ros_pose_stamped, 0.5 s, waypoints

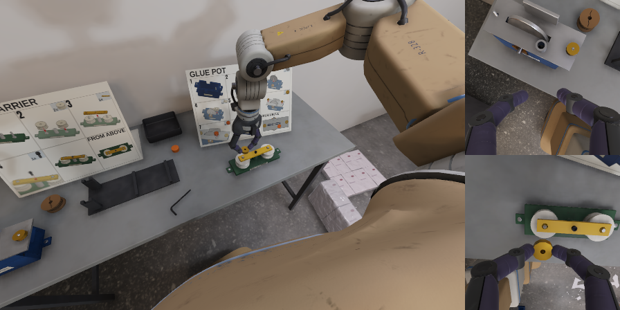R 402 -261 966, 0 0 -100, -4 -100 0, 21, tips 0 -18 145, 0 19 146. L 351 430 1021, 32 14 -94, 41 -91 0, 36, tips 0 27 146, 0 -26 146. Base. Head -29 53. Camera 82 -38 1439, 53 -29 -80, -48 -88 0
right_pose: {position: {x: 0.4017, y: -0.2605, z: 0.9655}, orientation: {x: -1.000, y: 0.019, z: 0.000, w: 0.000}}
right_gripper: {position: 0.0210}
right_thumb: {thumb_x: 0.0000, thumb_y: -0.0185, thumb_z: 0.1453}
right_index: {index_x: 0.0000, index_y: 0.0192, index_z: 0.1460}
left_pose: {position: {x: 0.3510, y: 0.4297, z: 1.0212}, orientation: {x: -0.962, y: -0.208, z: -0.172, w: 0.037}}
left_gripper: {position: 0.0365}
left_thumb: {thumb_x: 0.0000, thumb_y: 0.0268, thumb_z: 0.1460}
left_index: {index_x: 0.0000, index_y: -0.0263, index_z: 0.1464}
base: {forward: 0.0000, left: 0.0000, turn_left: 0.000}
head: {pan: -0.499, tilt: 0.920}

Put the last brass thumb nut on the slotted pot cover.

right_pose: {position: {x: 0.4013, y: -0.2599, z: 0.9661}, orientation: {x: -1.000, y: 0.019, z: -0.001, w: 0.000}}
right_gripper: {position: 0.0064}
right_thumb: {thumb_x: 0.0000, thumb_y: -0.0102, thumb_z: 0.1425}
right_index: {index_x: 0.0000, index_y: 0.0052, index_z: 0.1410}
left_pose: {position: {x: 0.3505, y: 0.4302, z: 1.0211}, orientation: {x: -0.962, y: -0.208, z: -0.173, w: 0.037}}
left_index: {index_x: 0.0000, index_y: -0.0264, index_z: 0.1463}
base: {forward: 0.0640, left: 0.1013, turn_left: 0.178}
